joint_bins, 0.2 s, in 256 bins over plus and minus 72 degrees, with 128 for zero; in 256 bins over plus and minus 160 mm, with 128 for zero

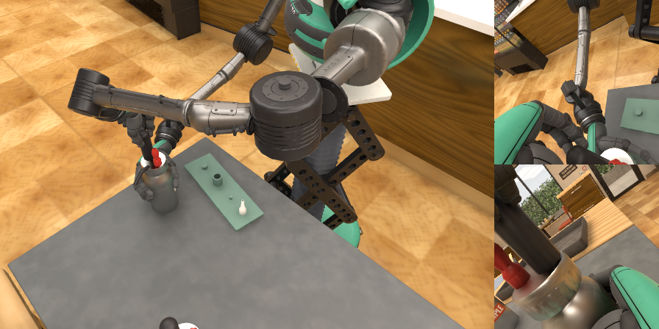R joints 26 -2 -42 56 104 -32 -16, 459 200 91, -29 92 -26, 95 30 1, 48, tips 16 14 123, 21 76 125, 5 77 125, -12 82 121, -27 88 109. L joints 89 48 -95 82 126 -74 -82, 476 168 237, 1 0 -100, 31 95 0, 18, tips 15 -31 123, 24 -65 125, 6 -63 124, -10 -40 62, -21 -39 57. Torso joints 363. Base. Camera 355 781 794, -12 -66 -74, -98 18 1

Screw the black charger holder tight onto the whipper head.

128 128 128 128 128 128 128 88 128 128 128 128 128 128 128 128 128 128 128 128 128 128 128 127 125 129 124 129 123 121 9 128 128 128 128 128 128 128 128 128 128 128 127 128 128 128 128 128 128 128
